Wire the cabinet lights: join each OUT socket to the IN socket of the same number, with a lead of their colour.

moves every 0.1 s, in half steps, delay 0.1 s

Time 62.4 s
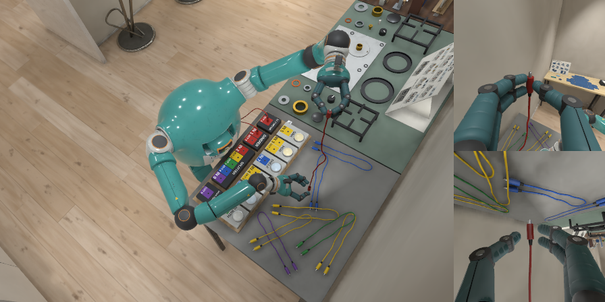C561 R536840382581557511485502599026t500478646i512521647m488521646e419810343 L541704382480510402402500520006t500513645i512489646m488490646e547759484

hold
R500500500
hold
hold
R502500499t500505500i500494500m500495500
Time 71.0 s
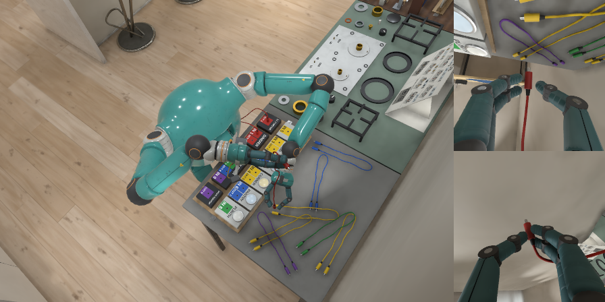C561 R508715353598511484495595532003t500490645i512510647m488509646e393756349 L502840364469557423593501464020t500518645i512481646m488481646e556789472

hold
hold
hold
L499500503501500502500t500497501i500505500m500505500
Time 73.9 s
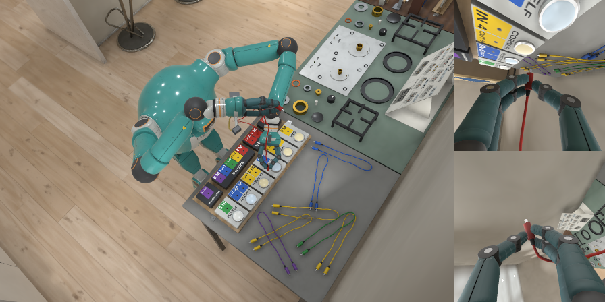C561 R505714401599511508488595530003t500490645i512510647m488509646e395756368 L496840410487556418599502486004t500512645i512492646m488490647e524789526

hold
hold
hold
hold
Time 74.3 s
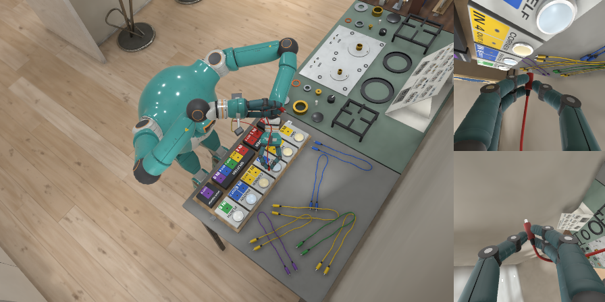C561 R506715399599511508487595530003t500490645i512510647m488509646e395756368 L497841409487557419599502486004t500512645i512492646m488490647e524789527

hold
hold
hold
hold
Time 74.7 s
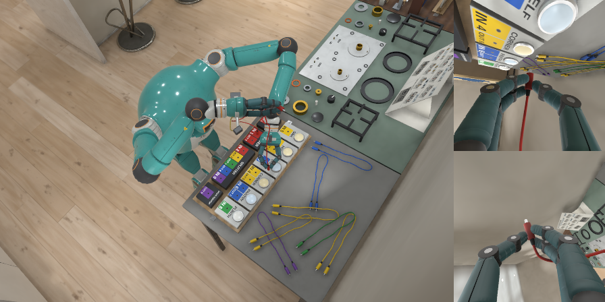C561 R506715399599511508487595530003t500490645i512510647m488509646e395756369 L497841409487557419599502486004t500512645i512492646m488490647e524789527

R489518504506496505500 L497498505500502500500
R479542507511490509500 L497498511502506499500i500510496m500515493
R468576510518484517500 L495498518504510499500
R455600516524480524500 L493494523504514499500
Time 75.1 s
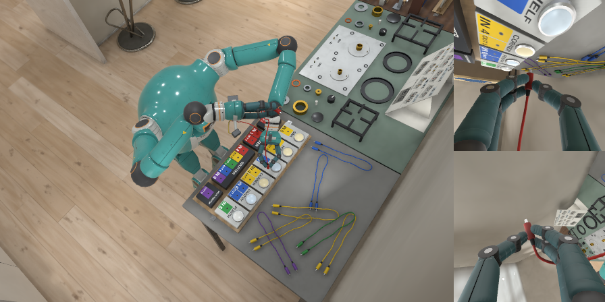C561 R503721401598515513481592535003t500490645i512510647m488509646e393758366 L496840411485557420599502483004t500512645i512492646m488490647e523787528

R449610518526478528500e451546465 L491494532506516498500
R447610519526478529500 L489492539506518498500
R450610522525480532500 L487492544506522498500
R453614523525480534500 L486492549508528498500
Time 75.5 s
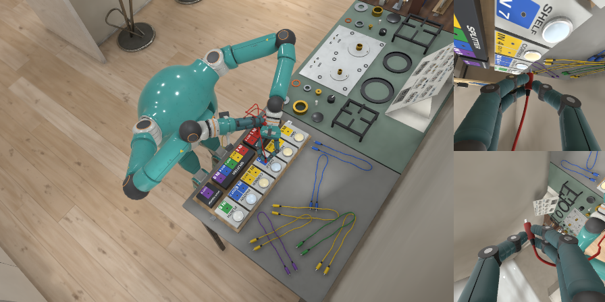C561 R491745405590530532457577547003t500490645i512510647m488509646e383768359 L494839419476561424596502471004t500512645i512491646m488490647e522782533

R456612527524482534500e472540484 L486490549508528498500
R459612530524482536500e477532488 L484490549506528498500
R462612537523482539500 L484490549504528499500
R465618541521484540500 L486492549504526499500
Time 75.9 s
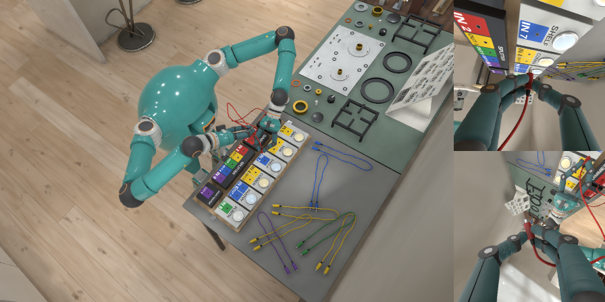C561 R481770411574544550433554551003t500490645i512510647m488509646e376777355 L490837430463565434588502452004t500512645i512491646m488490647e521785541

R468614544519484540500 L488490548504526501500
R473612546519486540500e515532493 L486492549504528501500
R476610550517488541500e524528497 L486492549503528501500
R479610553513488542500e537534497 L486492549503528501500
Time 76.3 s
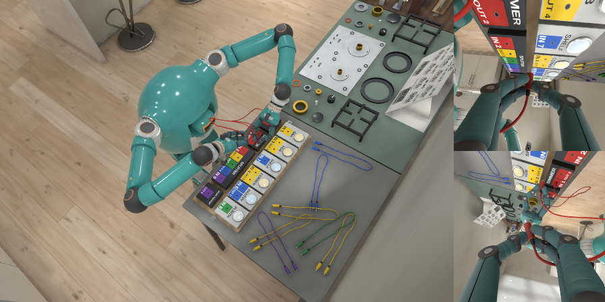C561 R474796421553555565416523549003t500490645i512510647m488509646e377785353 L487835441450567444577503436004t500512645i512491646m488490647e520787547

R480610557511486543500e548538499 L487496544503528501500
R482612556511488543500e553542502 L488504542503530501500
R486606549511490541500e552542506 L490510535501528502500
R489602539507490536500e551542509 L491518526501524504500
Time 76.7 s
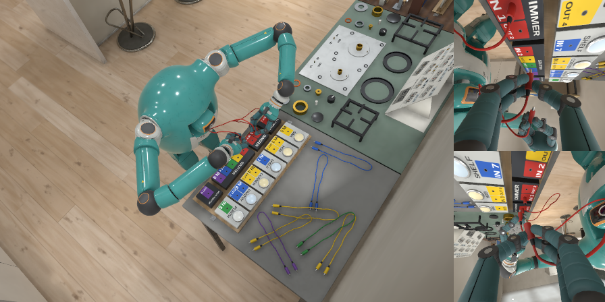C561 R469821434527561574409490541003t500490645i512510647m488509646e387793353 L484835451439567457561505421004t500512645i512492646m488490647e519788551

R494584527503494522500 L490526522501516502500
R497570518 L488542521
R500558513 L488548514
R501560510e507526502 L492552507e502512499
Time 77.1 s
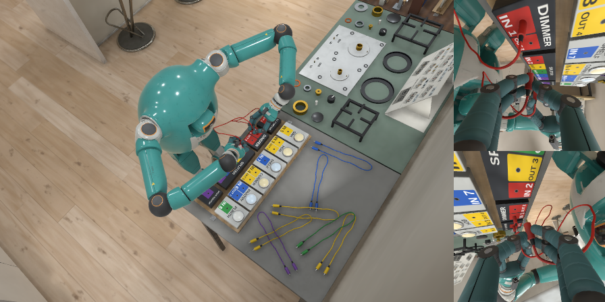C561 R468838440516563576410477537003t500490645i512510647m488509646e395802354 L482842456435566463553506416004t500512645i512492646m488490647e520791551

R504558507e507524502 L494550500
R504552505e505526503 L497542497i500512495m500514494
R501532502e503516503 L499526498
L500508500
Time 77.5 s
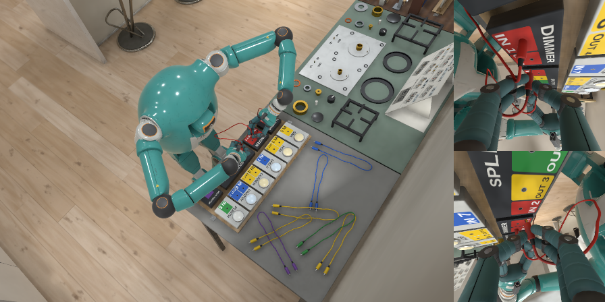C561 R468850441516563576410477537003t500490645i512510647m488509646e396808355 L480852456435566463553506416004t500512645i512492646m488490647e520794550

hold
hold
hold
hold
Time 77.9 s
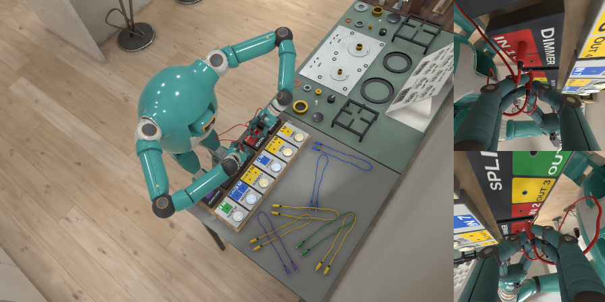C561 R468851441516563576410477538003t500490645i512510647m488509646e396809355 L480852456435566463553506416004t500512645i512492646m488490647e520795550

hold
hold
hold
hold
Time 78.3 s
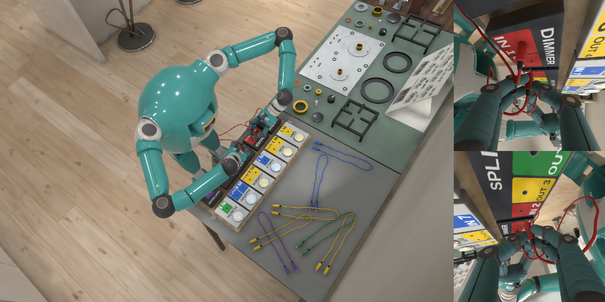C561 R468851441516563576410477538003t500490645i512510647m488509646e396809355 L480852456435566463553506416004t500512645i512492646m488490647e520795550

hold
hold
hold
hold
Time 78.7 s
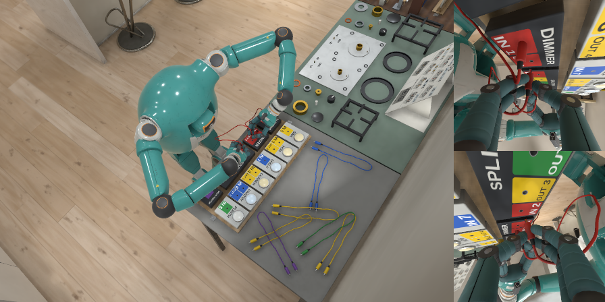C561 R468851441516563576410477538003t500490645i512510647m488509646e396809355 L480852456435566463553506416004t500512645i512492646m488490647e520795550

hold
hold
hold
hold
hold
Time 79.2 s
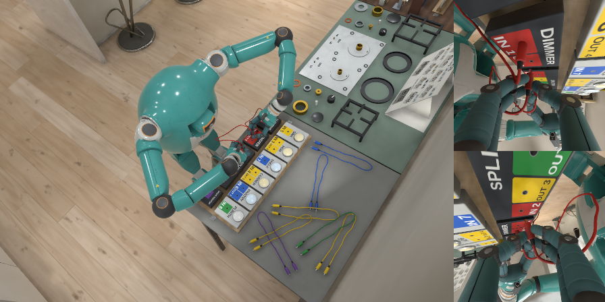C561 R468851441516563576410477538003t500490645i512510647m488509646e396809355 L480852456435566463553506416004t500512645i512492646m488490647e520795550

R502502499 L500502500
R505512496497496505500 L502512499502500499500
R508524493495494510500 L502522499504500499500
R508522498 L499522498
R503514503 L495514497
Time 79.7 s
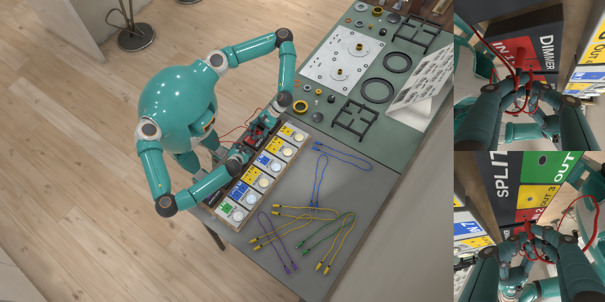C561 R469854440511565575410474536003t500490645i512510647m488509646e398810356 L480855456435567464553507416004t500512645i512492646m488490647e521796549

R501510504 L495510497
R501508502 L498508501
R500508500 L500510500
R500508500 L500512500
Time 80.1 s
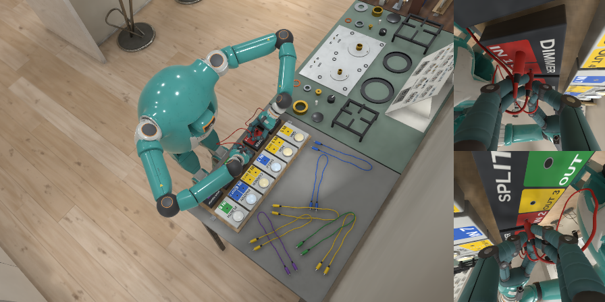C561 R470856441511565575410474536003t500490645i512510647m488509646e399811356 L480857455435567464553507416004t500512645i512492646m488490647e521797549

R500508500
hold
hold
hold
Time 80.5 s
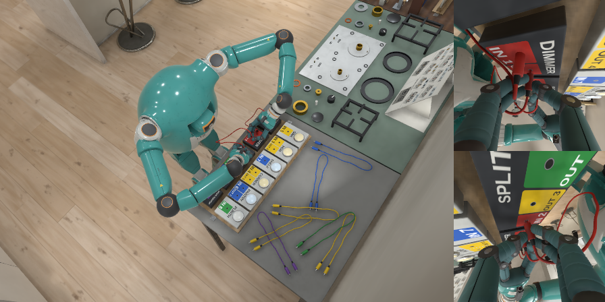C561 R469856441512565575410474536003t500490645i512510647m488509646e399812356 L480857455435567464553507416004t500511645i512492646m488490647e521797549

hold
hold
hold
hold
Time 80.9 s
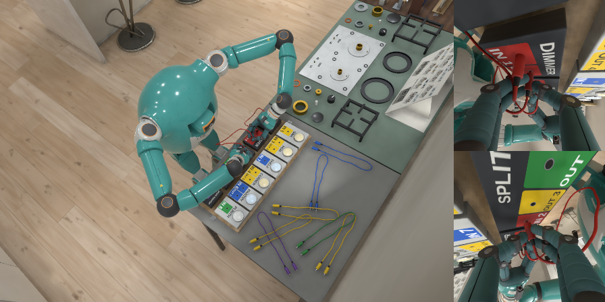C561 R469856441511565575410474536003t500490645i512510647m488509646e399812356 L480858455435567464553507416004t500511645i512492646m488490647e521797548

hold
hold
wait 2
R500512500 L499512498
R500518500 L499518498
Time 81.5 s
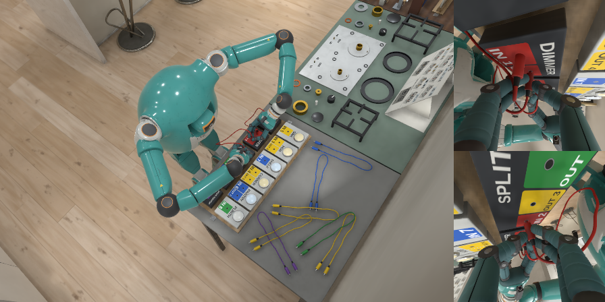C561 R469856441511565575410474536003t500490645i512510647m488509646e399812356 L480858455435567464553507416004t500511645i512492646m488490647e521797548

R500522500 L497522499
R500524500 L497522499
L497518499
L497518499
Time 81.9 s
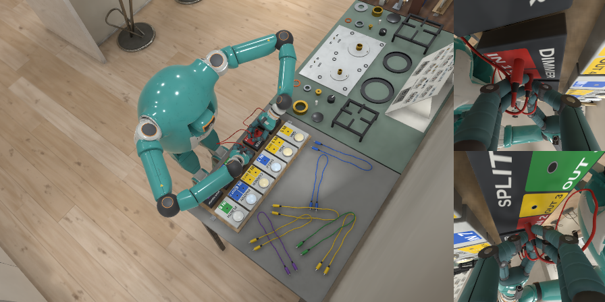C561 R469858441512565575410475536003t500491644i512511647m488510646e400813357 L480859455435567464554506416004t500511645i512491646m488490647e521798548

R500516500
hold
hold
hold
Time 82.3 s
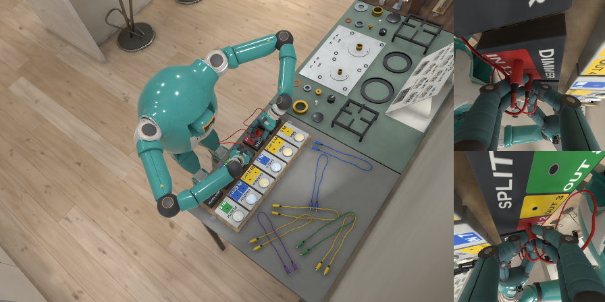C561 R470858441512565575410475536003t500491644i512511647m488510646e400813357 L480859455435567464554506416004t500511645i512491646m488489647e521798548

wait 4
R499504498 L498506501
R499496496 L500496500
R499496496 L500496500
R499496498
